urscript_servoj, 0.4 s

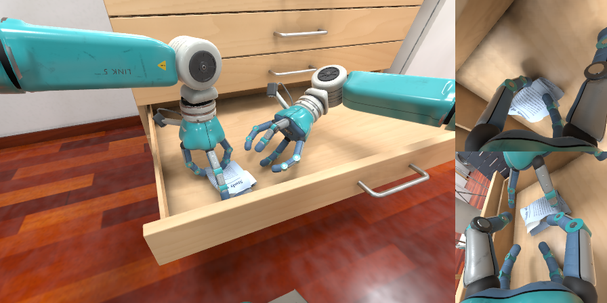R joints 36 46 -20 88 107 -82 78, 430 -206 335, -27 84 -47, 28 -41 -87, 58, tips 0 -45 123, 39 0 123, 0 27 123, -34 0 123. L joints 90 4 -76 63 -114 81 84, 462 -90 305, -7 -1 -100, 99 11 -7, 126, tips 0 99 106, 7 0 123, 0 -96 108, -36 0 123. Torso joints 17. Camera 164 -29 606, 72 -27 -64, -34 -94 0
servoj([0.6267, 0.7963, -0.3510, 1.5350, 1.8595, -1.4240, 1.3528]) # right
rq_move(137) # right
set_thumb([0.000, -0.045, 0.123]) # right
set_index([0.039, 0.000, 0.123]) # right
set_middle([0.000, 0.027, 0.123]) # right
set_ring([-0.034, 0.000, 0.123]) # right
servoj([1.5778, 0.0777, -1.3178, 1.1004, -1.9929, 1.4084, 1.4674]) # left
rq_move(0) # left
set_thumb([0.000, 0.099, 0.106]) # left
set_index([0.007, 0.000, 0.123]) # left
set_middle([0.000, -0.096, 0.108]) # left
set_ring([-0.036, 0.000, 0.123]) # left
set_torso([0.017])

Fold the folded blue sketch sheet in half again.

rq_move(138) # right
set_index([0.040, 0.000, 0.123]) # right
set_ring([-0.035, 0.000, 0.123]) # right
servoj([1.5681, 0.0681, -1.3249, 1.0761, -1.9985, 1.3925, 1.4549]) # left
set_thumb([0.000, 0.098, 0.106]) # left
set_middle([0.000, -0.097, 0.107]) # left
set_ring([-0.036, 0.000, 0.124]) # left
